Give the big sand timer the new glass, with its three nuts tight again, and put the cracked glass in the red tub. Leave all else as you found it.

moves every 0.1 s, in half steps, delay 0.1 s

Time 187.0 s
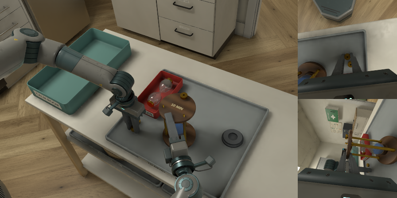C549 R498710410480500598500600500010e469714270 L461752428500600500416500554023e385654448

L499370497500460500500e488444521
L499350497500452500500e487436523
L499340497499448502500
L500336496499444502500
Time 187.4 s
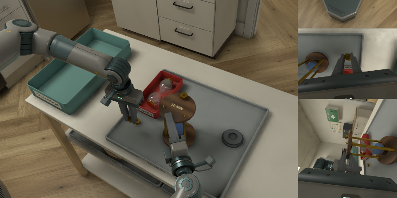C549 R498710410480500598500600500010e469714270 L461734428501600501408501539023e382646451

L514338492497440501500
L532346484499436502500
L565370469499432502500
L596398455500432500500e613474490
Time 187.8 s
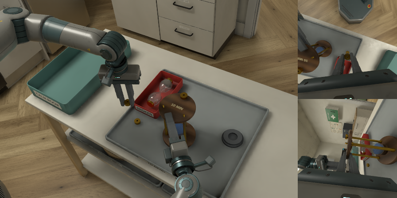C549 R498710410480500598500600500010e469714270 L463709427501600500400501507023e382637453

L623434446500434500500
L641462440500438500500
L648484437500442500500
L649492435501446498500
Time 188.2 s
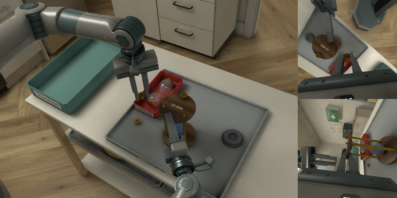C549 R498710410480500598500600500010e469713270 L480696420500600500404500471023e402634451

L641496438501450498500
L628496444501454498500
L600498457501464498500
L570498469501474498500
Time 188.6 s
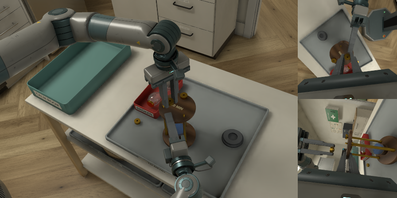C549 R498710410480500598500600500010e469714270 L503695411499600499417499445023e425635441

L539498483
hold
hold
hold
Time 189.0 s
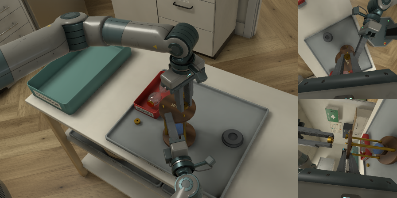C549 R498710410480500598500600500010e469714270 L512695407500600500423500436023e433636437

hold
L497510497
L496522499
L494538500
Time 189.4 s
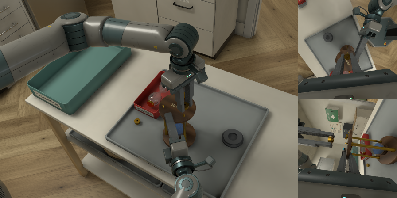C549 R498710410480500598500600500010e469714270 L513696407500600500423500436023e433636436

L493546502
L493544502
L496532500
L498522499
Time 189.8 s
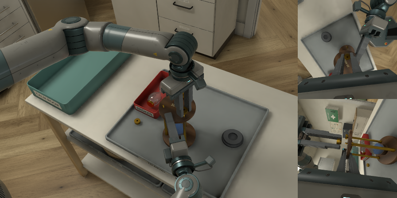C549 R498710410480500598500600500010e469714270 L512703408500600500423500436023e432639436

L499518497
L499516497
L499512497
L499508497
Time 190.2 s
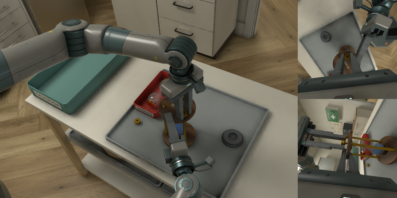C549 R498710410480500598500600500010e469714270 L512707408500600500423500436023e431641436

hold
hold
L499500497503546499500
L499500497502594501500
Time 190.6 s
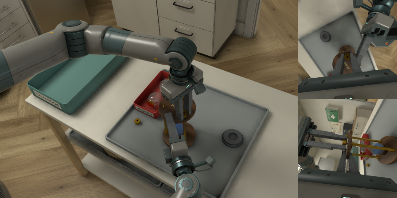C549 R498710410480500598500600500010e469713270 L512707408500600500423500436023e431642436

L499500497502632501500
L501500498500646500500
L501500498500650500500
L501500498500652500500
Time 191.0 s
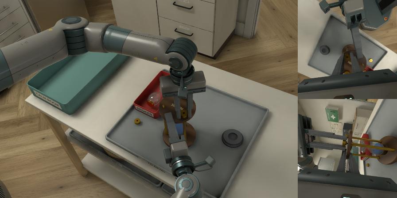C549 R498710410480500598500600500010e469713270 L512707408500600500400500499023e432639436

L501500498501654498500e505476504
L501500498501654498500
L501500498501654498500
L501500498500654500500
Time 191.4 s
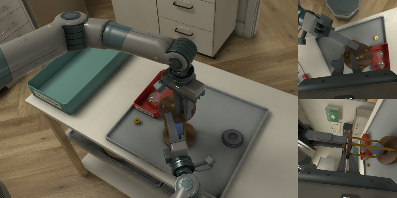C549 R498710410480500598500600500010e469713270 L511707408500600500433500574023e432636437

L501500498500654500500
L501500498500654500500
L501500498500654500500
L501500498500654500500
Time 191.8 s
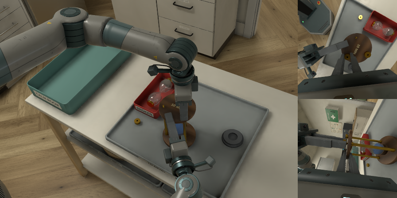C549 R498710410480500598500600500010e469714270 L511707408500600500511500599023e432633438

L501500498500654500500
L501500498500654500500
L501500498500654500500
L501500498500654500500
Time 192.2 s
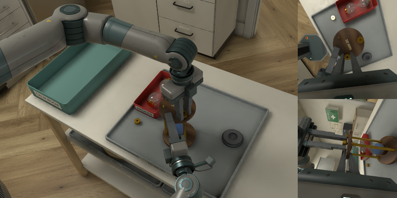C549 R498710410480500598500600500010e469714270 L511707408500600500582500558023e433631438

L501500496500654500500
L500500496500654500500
L500500496500654500500
L499500497500654500500
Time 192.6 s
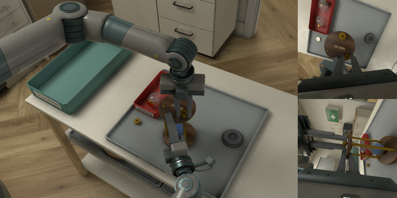C549 R498710410480500598500600500010e469714270 L512707408500600500597500477023e433629438

L499500497500654500500
L499500497500654500500
L499500497500652500500e507484498
L499500497500646500500
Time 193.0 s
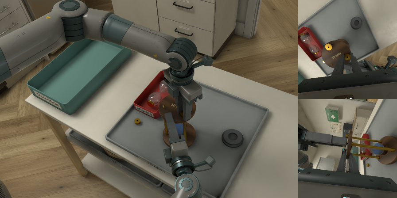C549 R498710410480500598500600500010e469714270 L512707408500600500547500412023e433627438

L499500497500606500500
L499500497500562500500
hold
hold
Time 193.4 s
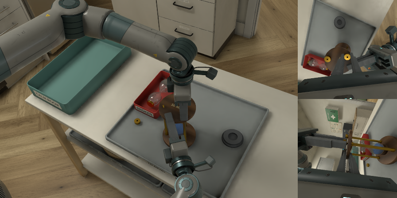C549 R498710410480500598500600500010e469714270 L512707408500600500494500400023e434625438

hold
hold
L499500497500500500512
hold
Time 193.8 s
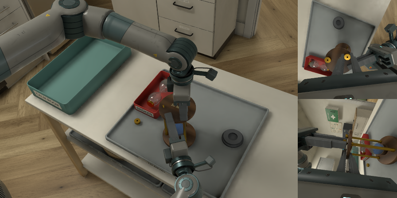C549 R498710410480500598500600500010e469714270 L512707408500600500491500400023e434625438

hold
hold
L499498497500490500500
L499498497500452500500
L499498497500406500500
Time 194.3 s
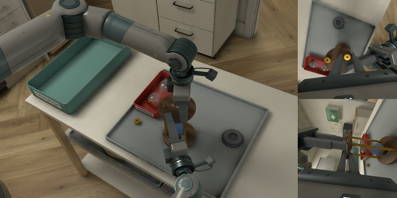C549 R498710410480500598500600500010e469714270 L512708408500600500492500400035e434625438

L501498498500372500500
L499498497500356500500
L498498499500350500500
L499498497500346500500
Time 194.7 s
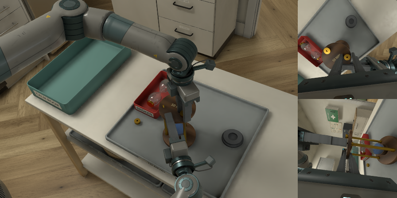C549 R498710410480500598500600500010e469714270 L512708408500600500548500412035e433626438

L499498497500346500500
L499498497500346500500
L499498497500346500500
L499498497500346500500
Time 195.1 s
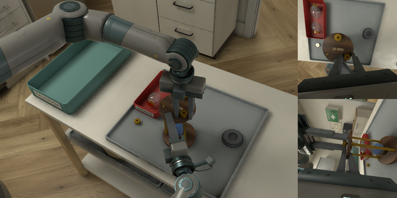C549 R498710410480500598500600500010e469714270 L512708408500600500598500478035e433628438

L499498497500346500500
L499496497500346500500
L499498497500346500500
L499498497500346500500
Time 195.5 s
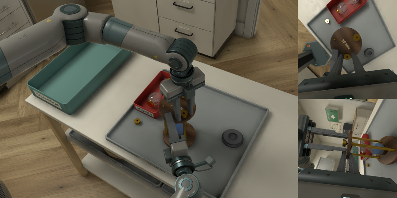C549 R498710410480500598500600500010e469714270 L512708408500600500581500559035e433631438

L501498498501346498500
L499498497500346500500e501510496
L499498497500348500500
L498498499500348500500
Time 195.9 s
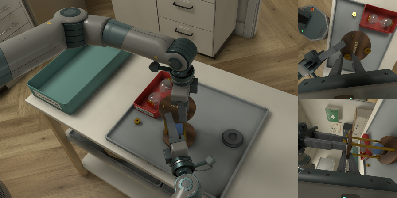C549 R498710410480500598500600500010e469714270 L512708408500600500510500600035e432633438

L499498497500346500500
L499498497500346500500
L499496497500346500500
L499498497500346500500
